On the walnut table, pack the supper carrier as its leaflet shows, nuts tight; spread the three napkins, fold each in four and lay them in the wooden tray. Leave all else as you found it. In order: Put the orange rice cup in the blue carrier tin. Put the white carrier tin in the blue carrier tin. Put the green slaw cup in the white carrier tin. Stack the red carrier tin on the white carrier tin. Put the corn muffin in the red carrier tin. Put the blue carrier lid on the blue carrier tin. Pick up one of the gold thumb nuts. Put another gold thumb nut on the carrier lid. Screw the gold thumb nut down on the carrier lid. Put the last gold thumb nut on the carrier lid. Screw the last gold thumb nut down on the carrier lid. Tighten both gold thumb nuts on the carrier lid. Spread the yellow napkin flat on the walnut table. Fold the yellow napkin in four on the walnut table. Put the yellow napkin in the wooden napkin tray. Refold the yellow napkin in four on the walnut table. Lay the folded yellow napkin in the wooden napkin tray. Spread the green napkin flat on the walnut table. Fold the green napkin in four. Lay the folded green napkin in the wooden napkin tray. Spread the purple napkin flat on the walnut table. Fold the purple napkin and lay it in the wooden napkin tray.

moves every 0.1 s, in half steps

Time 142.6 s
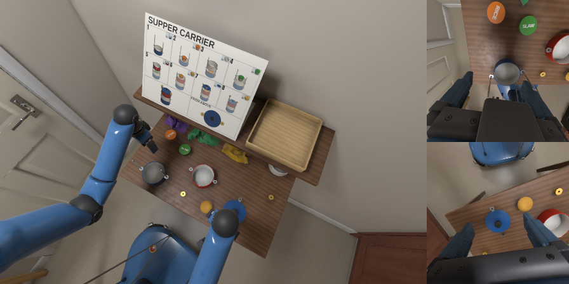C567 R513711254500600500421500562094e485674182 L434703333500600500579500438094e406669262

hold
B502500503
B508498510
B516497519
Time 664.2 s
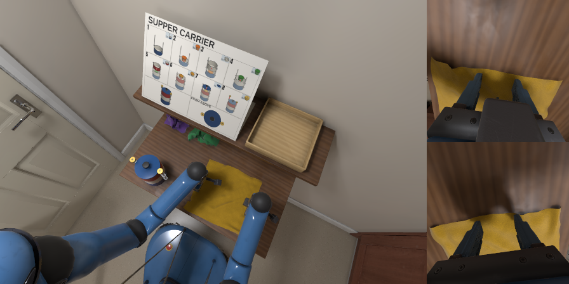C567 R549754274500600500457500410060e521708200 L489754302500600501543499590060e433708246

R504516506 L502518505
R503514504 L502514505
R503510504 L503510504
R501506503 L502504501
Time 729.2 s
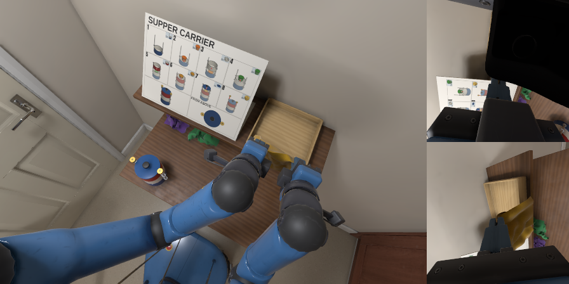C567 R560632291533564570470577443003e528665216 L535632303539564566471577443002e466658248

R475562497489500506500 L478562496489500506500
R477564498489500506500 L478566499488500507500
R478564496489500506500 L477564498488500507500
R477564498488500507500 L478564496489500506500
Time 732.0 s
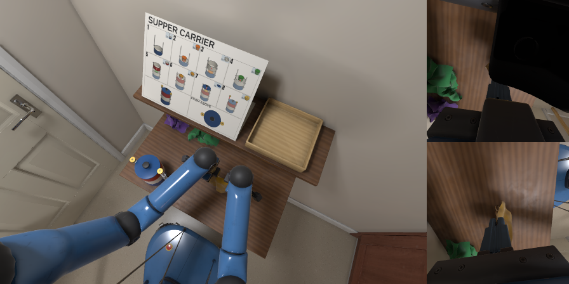C567 R526718292501600508454507412003e517669209 L502719305507600505454508412002e439669249

hold
L500498500
R501500498
hold
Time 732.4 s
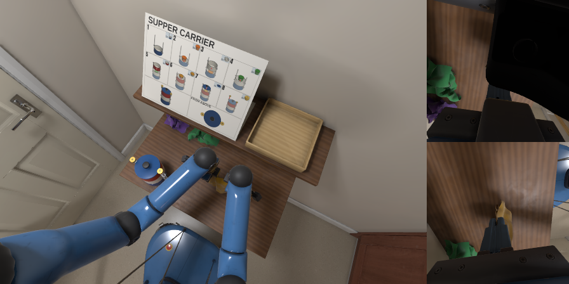C567 R526719292500600507454507412003e517669209 L502719305507600504454507411002e439669249

hold
R500500500
hold
hold
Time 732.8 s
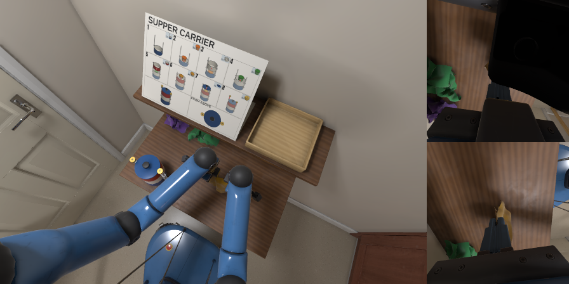C567 R526719292500600507454507412003e517669209 L502719305507600504454507411002e439669249

hold
hold
hold
hold
R500504500 L500504500
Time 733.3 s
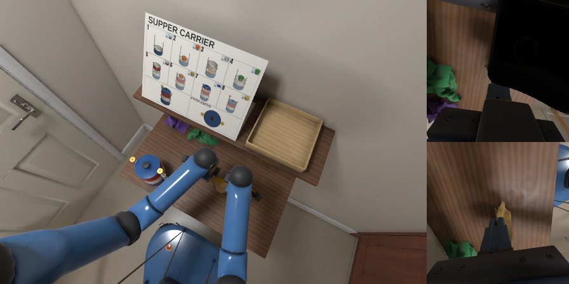C567 R526719292500600507454507412003e517669209 L502719305507600504454507411002e439669249

R500508500 L498508499
R499514497 L499514497
R499520497497500501500 L499520497499500502500
R498522495 L498522495497500501500
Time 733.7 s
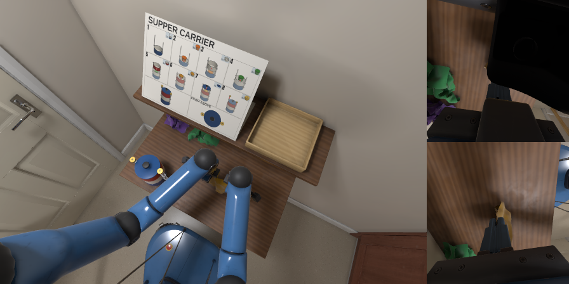C567 R526722292500600507454506411003e517669209 L501722305506600504454506411002e439669249

R496520494499500502500 L497520492497500501500
R493518488497500501500 L493518488497500501500
R491514481497500501500 L491514482497500501500
R489510477496500503500 L488510479497500501500
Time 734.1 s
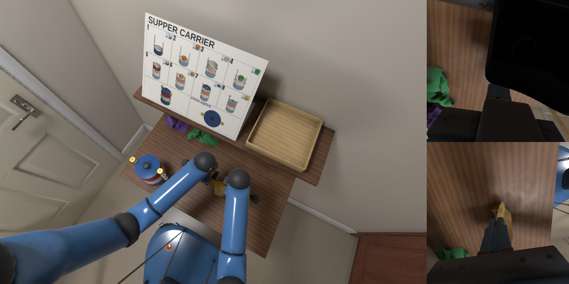C567 R525726290499600505454504411003e517669207 L500726303505600502454504411002e438669248

R487510476496500503500 L487510476496500503500
R487510476497500501500 L488510474496500503500
R489510477497500501500 L489510477
R491510482496500503500 L491510482497500501500
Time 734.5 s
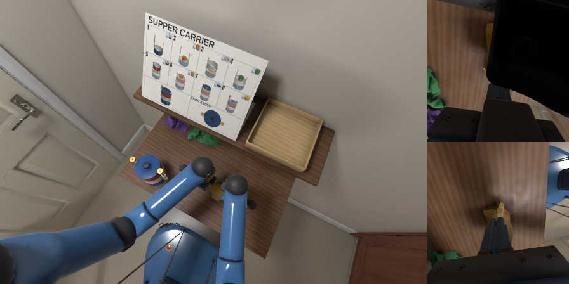C567 R522728284498600503454501411003e516670203 L497728297504600500454502411002e435670245

R493512488 L493510486
R496512494 L497512492497500501500
R499512497 L500514500
R502512501 L500512504
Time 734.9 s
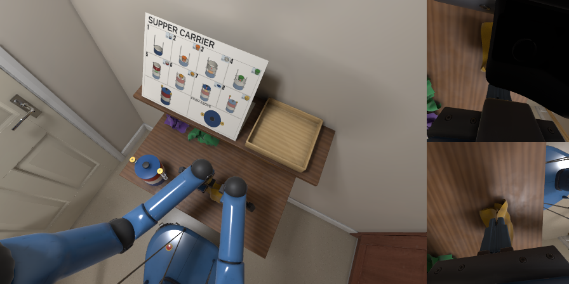C567 R521731283497600502454500411003e516671202 L497731295503600498454500411002e434671244

R504514506 L502512505
R505514509 L505514509
R506512511 L506514511
R507514512 L507514512
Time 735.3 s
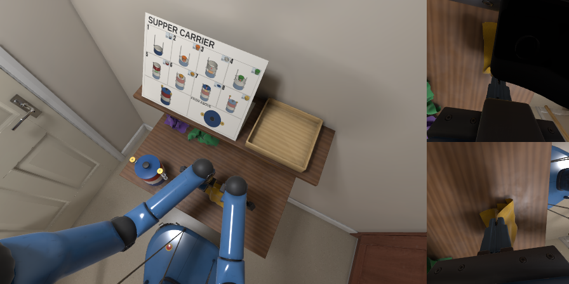C567 R522734284497600502454500411003e517670204 L497734297503600498454500411002e436670246

R507514514 L507514512
R507514512 L507514512
R506512511 L506512511
R505508509 L505508509
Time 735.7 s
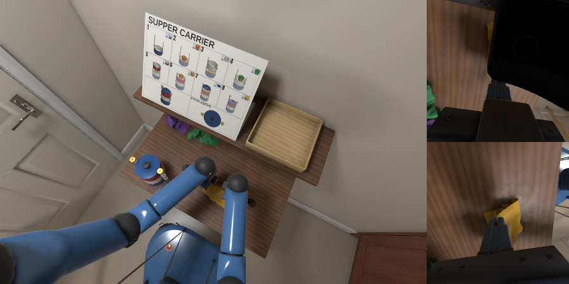C567 R524737287497600502454500411003e517669207 L499737300503600498454500411002e438669248

R502506505 L502506505
L501502503
hold
hold
hold
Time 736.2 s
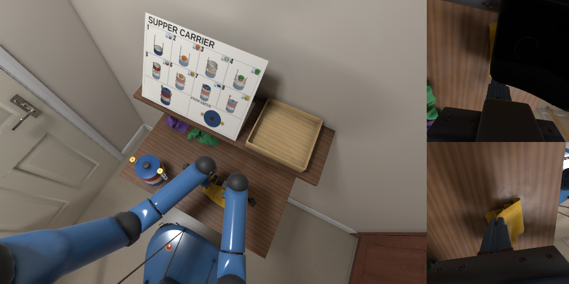C567 R524738288497600502454500411003e517669208 L499738301503600498454500411002e439669249

R500496500 L499496497
R499490497 L499490497
R496482494 L496482494
R495474491 L493474490
